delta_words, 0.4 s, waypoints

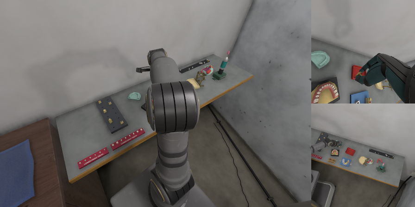R 3 455 579, -1 100 0, 9 0 100, 4, tips 13 27 104, 13 50 105, 6 37 53. Base. Head -39 48. Camera 608, 0 74 67, 100 0 0

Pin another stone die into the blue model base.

R right 133 down 58 near 36 tipaway 1 ccw 27 close 4t501507498i501493498m500500500 B500500500
